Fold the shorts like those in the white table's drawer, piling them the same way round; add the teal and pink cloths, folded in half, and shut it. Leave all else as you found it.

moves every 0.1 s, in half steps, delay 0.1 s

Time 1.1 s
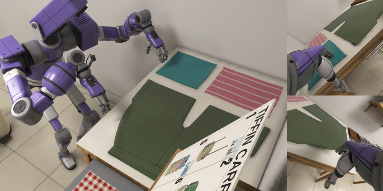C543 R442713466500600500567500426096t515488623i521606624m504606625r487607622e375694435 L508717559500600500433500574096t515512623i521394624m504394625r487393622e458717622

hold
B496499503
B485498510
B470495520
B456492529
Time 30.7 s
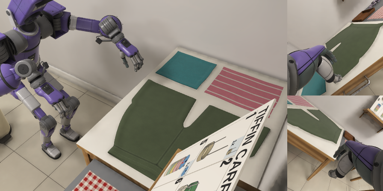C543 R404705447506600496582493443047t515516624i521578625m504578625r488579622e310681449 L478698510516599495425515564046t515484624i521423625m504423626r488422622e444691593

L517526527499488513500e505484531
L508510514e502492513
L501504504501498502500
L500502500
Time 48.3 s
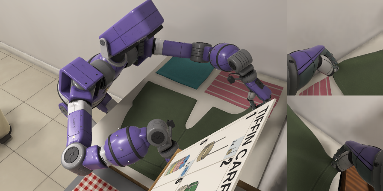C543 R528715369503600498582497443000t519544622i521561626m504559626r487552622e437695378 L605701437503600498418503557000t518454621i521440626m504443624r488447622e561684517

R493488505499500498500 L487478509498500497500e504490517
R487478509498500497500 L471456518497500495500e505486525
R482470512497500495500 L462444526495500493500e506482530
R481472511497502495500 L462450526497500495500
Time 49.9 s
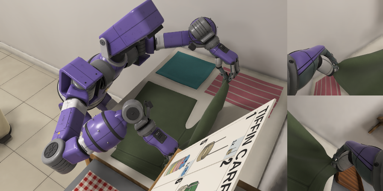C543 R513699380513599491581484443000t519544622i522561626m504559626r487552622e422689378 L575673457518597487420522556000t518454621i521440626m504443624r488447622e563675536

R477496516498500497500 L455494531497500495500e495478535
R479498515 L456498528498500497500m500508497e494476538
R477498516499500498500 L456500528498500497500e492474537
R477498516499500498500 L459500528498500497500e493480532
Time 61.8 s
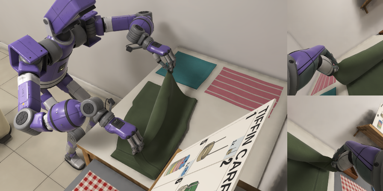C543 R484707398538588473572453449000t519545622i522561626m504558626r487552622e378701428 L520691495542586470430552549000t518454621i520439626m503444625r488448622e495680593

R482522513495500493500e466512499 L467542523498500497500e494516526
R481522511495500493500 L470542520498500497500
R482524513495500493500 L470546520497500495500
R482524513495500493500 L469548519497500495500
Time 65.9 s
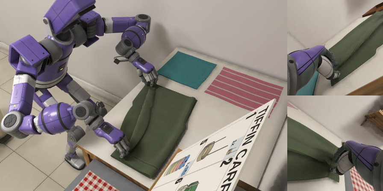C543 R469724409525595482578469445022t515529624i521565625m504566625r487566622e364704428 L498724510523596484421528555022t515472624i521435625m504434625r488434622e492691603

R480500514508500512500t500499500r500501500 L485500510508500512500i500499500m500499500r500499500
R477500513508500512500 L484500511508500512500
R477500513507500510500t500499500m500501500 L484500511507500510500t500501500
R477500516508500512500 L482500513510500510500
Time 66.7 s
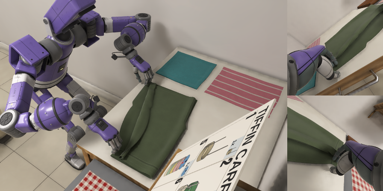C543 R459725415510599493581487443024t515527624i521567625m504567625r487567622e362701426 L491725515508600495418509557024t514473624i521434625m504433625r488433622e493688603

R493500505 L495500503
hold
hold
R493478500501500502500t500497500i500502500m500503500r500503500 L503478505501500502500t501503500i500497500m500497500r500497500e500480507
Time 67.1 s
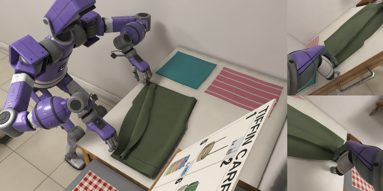C543 R457725417507600495581491443025t515527624i521567625m504567625r487567622e361700426 L489725516505600497418506557024t514473624i521434625m504433625r488433622e493688603

R486456500 L505456511502500503500
R484444501501500502500t500495500i500505500m500505500r500505500 L506444515503500505500t500505500i500495500m500495500r500494500
R484444501502500503500t500498500i500502500m500502500r500502500 L507444514503500505500t500502500i500498500m500498500r500498500
R484444501502500503500t500494500i500506500m500505500r500505500 L506444513503500505500t500506500i500495500m500495500r500495500
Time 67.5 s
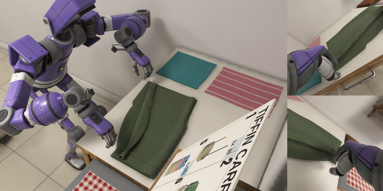C543 R454716417506600496582492443032t515523624i521571625m504571626r487571622e360697426 L490716519502600499418503557032t515477625i521429625m504429625r488429622e493683604

R486448500502500503500i500504500 L506448513m500496500
R490466500 L503466508501500502500t500504500
L502488503
R500500500
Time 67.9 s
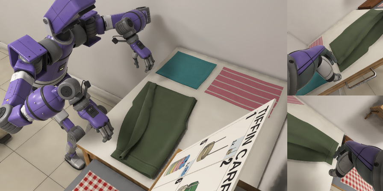C543 R451707417505600497582494443041t515519624i521575625m504575626r487575622e361693425 L491707521500600500418500557041t515481625i521425625m504425625r488425622e492679605

hold
R505500504t500498500i500502500m500502500r500502500 L500500493t500502500i500498500m500498500r500498500
R534500518499492503500t500497500i500503500m500503500r500504499 L503502459501494502500t500503500i500496500m500497500r500496500
R566502532502486506500t500498500i500502500m500502500r500502500 L507504422501486502500t500502500i500498500m500498500r500498500
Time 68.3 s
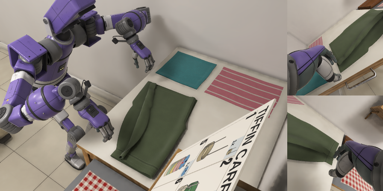C543 R452707418504600497582495443043t515518624i521576625m504576626r487576622e362693425 L491707520500600500418500557043t515482624i521424625m504424625r488424622e492679604

R579506537503484505500t500495500i500505500m500505500r500505500 L508506407502482503500t500505500i500495500m500495500r500495500e517490388
R578506536503482505500t500498500i500502500m500502500r501502500 L508506409501482502500t500502500i500498500m500498500r500498500e510488398
R570506532501482504500t500494500i500506500m500506500r501506500 L509504418501482502500t500506500i500494500m500494500r500494500
R565508531501482504500t501498500i500502500m500502500r500502500 L510506427501484502500t500502500i500498500m500498500r500498500
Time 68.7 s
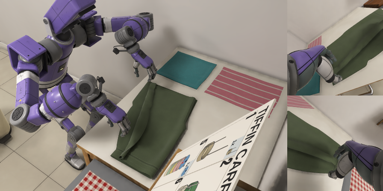C543 R468708425500600499589500454051t514514624i521580625m504580626r488580622e378694426 L492708501498600501411498546051t515486625i521420625m504420625r488419622e496678584

R559510525502484503500t501493500i500507500m500507500r500507500 L512510436499484503500t500507500i500493500m500493500r500493500
R552512520503484505500t500498500i500502500m500502500r500502500 L513512445498482501500t500502500i500498500m500498500r500498500
R544512511502482503500t500493500i500506500m500506500r500506500 L515514458500482500500t500507500i500494500m500494500r500494500
R538512505502484503500t500494500i500505500m500505500r500505500 L519514467501484502500t500506500i500495500m500495500r500495500
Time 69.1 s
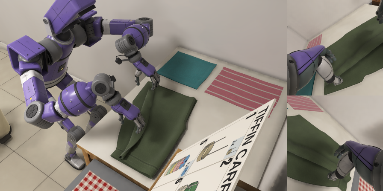C543 R480711430496600501593504464062t515509624i521585625m504585626r488586622e390694430 L495710489496600502406495535062t515491625i521415625m504415625r488414622e495678569

R532518497501490502500 L521518478
R528524495 L524524486500496500500
R524532493 L524532493
R523538494500500500500 L521536495
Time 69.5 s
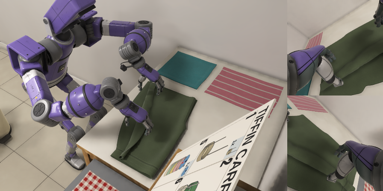C543 R485714429495600501595505471072t515503625i521590625m504590626r488591622e396694433 L499714484495600502405494529072t515497625i521410625m504410625r488409622e494679563

R517538493 L519538496
R512534496e501508502 L513534498
R503528498 L504528499e502508510
R497522499 L497522502
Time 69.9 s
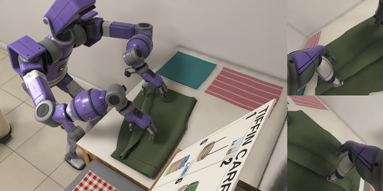C543 R489722428495600501595506471072t515503625i521590625m504590626r488591622e398696434 L503722484495600502405494529072t515497625i521410625m504410625r488409622e494683564

R494516502 L494516502
R491514504 L492514503
R488508504 L490508502
R487502502 L488504504
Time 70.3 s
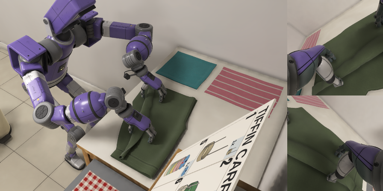C543 R488725429495600501595505471072t515503625i521590625m504590626r488591622e396698433 L502725484495600502405495529072t515497625i521410625m504410625r488409622e494684565

R485500503 L486500505
R485500506 L485500506
R482500505 L482500505
R479500505 L482500505
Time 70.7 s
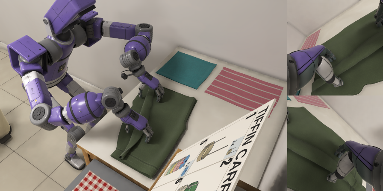C543 R485726430495600501595505471072t515503625i521590625m504590626r488591622e393699432 L499725485495600502405495529072t515497625i521410625m504410625r488409622e494685565

R477500506 L480500506
R474500508 L478500508
R472500509 L476500507
R472500509 L473500507
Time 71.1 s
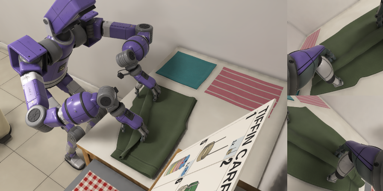C543 R480726431495600501595505471072t515503625i521590625m504590626r488591622e389700431 L494725486495600502404495529072t515497625i521410625m504410625r488409622e494685565

R470500509 L471500508
R465500509 L470500509
R464500511 L468500510e500494500
R462500512 L465500509e501482497
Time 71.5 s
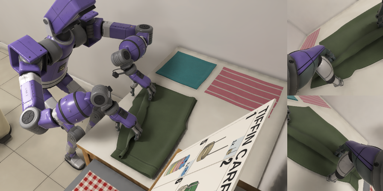C543 R473726433495600501595505471072t515503625i521590625m504590626r488591622e383701429 L488725488495600502404495529072t515497625i521410625m504410625r488409622e494686565

R460500513 L465498509500500500500e501474497
R457502512 L464500511e499470496
R456498511 L462500512e498468494
R453500513 L457500512e498464494
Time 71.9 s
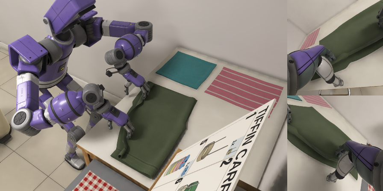C543 R465726436495600501595505471072t515503625i521590625m504590626r488591622e376701428 L481725490495600502404495529073t515497625i521410625m504409625r488409622e494681564

R451500514 L457500512e497464492
R453500516 L457500512e496464491
R448502516 L453502513e493468483
R451500514 L455500512e493470483
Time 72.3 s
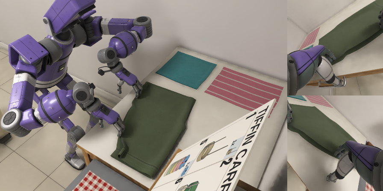C543 R455726439495600501595505471072t515503625i521590625m504590626r488591622e366700427 L472725493495600501404495529073t515497625i521409625m504409625r488409622e493674562

R465500509 L471500508e495478489
L491498504e498490497
Re498494501 Le502496499
hold
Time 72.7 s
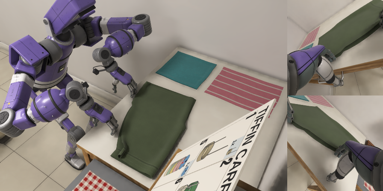C543 R449726440495600501595505471072t515503625i521590625m504590626r488591622e359700426 L467725495495600502404495529073t515497625i521409625m504409625r488409622e492670560

hold
hold
hold
hold
R497478502499504498500t500502500i500499500m500499500r500499500 L499478503499504498500t501499500i500502500r500501500
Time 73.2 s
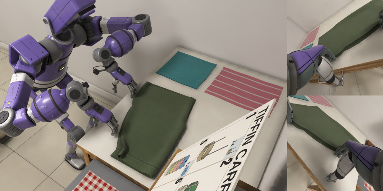C543 R449726440495600501595505471072t515503625i521590625m504590626r488591622e359699426 L467725494495600502405495529073t515497625i521409625m504409625r488409622e492670560

R492456503499508498500t500508500i500496500m500498499r500498500e503494498 L500456507499508498500t501493500i500505500m500502499r500502500e498462518
R492446503499510498500t500501500i500499500m500499500e508480494 L505446514499510498500t501500500i500501500m501500500e498456528
R494454502499508498500t500508500i500495500m500497500r500498500 L509452516499510498500t500492500i500505500m500503500r500502500e500470532
R494460499499508498500t500499500i500499500m500499500 L514460517499514498500t499500500i500500501e504482541
